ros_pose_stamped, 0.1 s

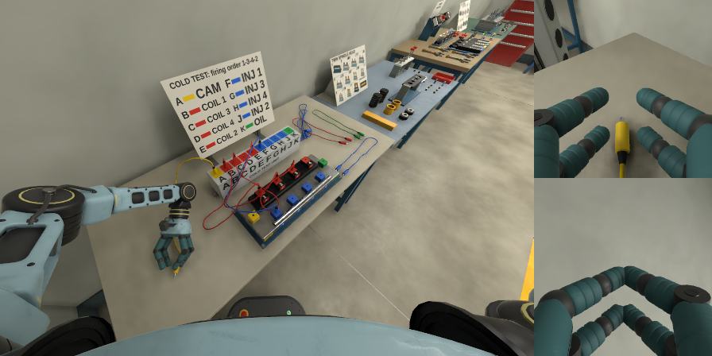R 395 -171 1544, 51 60 61, -1 -71 71, 0, tips 19 -3 129, 19 6 130, -19 5 130, -19 -5 130. L 266 283 866, -92 5 -39, 6 100 0, 21, tips 19 18 131, 19 -19 131, -19 -19 131, -19 20 131. Base. Head -2 52. Camera 128 -3 1459, 61 -2 -79, -4 -100 0
right_pose: {position: {x: 0.3953, y: -0.1708, z: 1.5442}, orientation: {x: 0.242, y: 0.367, z: 0.892, w: 0.105}}
right_gripper: {position: 0.0000}
right_thumb: {thumb_x: 0.0186, thumb_y: -0.0035, thumb_z: 0.1292}
right_index: {index_x: 0.0186, index_y: 0.0055, index_z: 0.1304}
right_middle: {middle_x: -0.0186, middle_y: 0.0046, middle_z: 0.1302}
right_ring: {ring_x: -0.0186, ring_y: -0.0045, ring_z: 0.1302}
left_pose: {position: {x: 0.2661, y: 0.2834, z: 0.8658}, orientation: {x: -0.024, y: -0.833, z: -0.014, w: 0.552}}
left_gripper: {position: 0.0210}
left_thumb: {thumb_x: 0.0185, thumb_y: 0.0181, thumb_z: 0.1311}
left_index: {index_x: 0.0186, index_y: -0.0191, index_z: 0.1312}
left_middle: {middle_x: -0.0186, middle_y: -0.0192, middle_z: 0.1310}
left_ring: {ring_x: -0.0186, ring_y: 0.0202, ring_z: 0.1308}
base: {forward: 0.0000, left: 0.0000, turn_left: 0.000}
head: {pan: -0.036, tilt: 0.909}

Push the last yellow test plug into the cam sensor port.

right_pose: {position: {x: 0.3958, y: -0.1710, z: 1.5441}, orientation: {x: 0.241, y: 0.367, z: 0.892, w: 0.105}}
right_thumb: {thumb_x: 0.0186, thumb_y: 0.0222, thumb_z: 0.1111}
right_index: {index_x: 0.0186, index_y: -0.0342, index_z: 0.0966}
right_middle: {middle_x: -0.0186, middle_y: -0.0336, middle_z: 0.0964}
right_ring: {ring_x: -0.0186, ring_y: 0.0336, ring_z: 0.0964}
left_pose: {position: {x: 0.2682, y: 0.2821, z: 0.8485}, orientation: {x: -0.020, y: -0.829, z: -0.013, w: 0.558}}
left_gripper: {position: 0.0045}
left_thumb: {thumb_x: 0.0185, thumb_y: 0.0091, thumb_z: 0.1281}
left_index: {index_x: 0.0186, index_y: -0.0051, index_z: 0.1262}
left_middle: {middle_x: -0.0186, middle_y: -0.0052, middle_z: 0.1260}
left_ring: {ring_x: -0.0186, ring_y: 0.0072, ring_z: 0.1268}
base: {forward: 0.0000, left: -0.0001, turn_left: 0.000}
head: {pan: -0.034, tilt: 0.909}
